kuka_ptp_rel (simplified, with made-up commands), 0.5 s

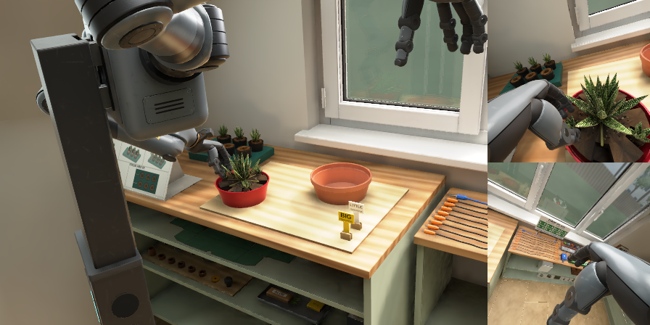R joints 87 146 -72 136 113 -60 12, 383 -449 1361, 0 0 -100, 100 0 0, 96, tips 17 -13 122, 29 106 123, 6 107 125, -18 107 121. L joints -45 42 -19 118 -26 -38 106, 321 337 898, 23 -25 -94, -71 -70 1, 29, tips 17 -22 123, 26 -69 124, 6 -67 124, -13 -40 66. Torso joints 844. Base. Camera -189 -998 1520, 37 84 -39, 89 -44 -10

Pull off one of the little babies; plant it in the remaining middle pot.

R: PTP_REL {A1 -0.04, A2 -0.10, A3 0.02, A4 -0.03, A5 -0.05, A6 0.01, A7 0.07}
L: PTP_REL {A1 0.85, A2 -0.86, A3 -0.53, A4 -1.20, A5 -0.54, A6 0.20, A7 -0.03}
L: GRIP(22.3)
L: SET_thumb({thumb_x 0.1, thumb_y 3.0, thumb_z 0.1})
L: SET_index({index_x -0.6, index_y 6.1, index_z 0.0})
L: SET_middle({middle_x 0.0, middle_y 7.8, middle_z 0.1})
